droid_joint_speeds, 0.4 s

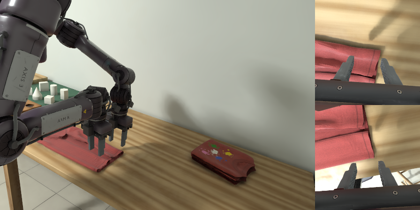R joints -27 12 -19 119 -21 -87 35, 278 -122 94, 2 1 -100, 13 -99 0, 43. L joints 64 -5 -106 60 -65 -15 -10, 410 -72 61, -2 0 -100, 26 -97 0, 54. Torso joints 880. Base. Camera -122 -749 581, 69 62 -37, 69 -71 12

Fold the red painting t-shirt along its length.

[0.18, 0.17, -0.25, -0.27, 0.04, 0.23, 0.08, 0.61, -0.06, 0.00, -0.04, -0.06, 0.07, 0.01, -0.06, 0.56, 0.000, 0.000, 0.000, 0.000]
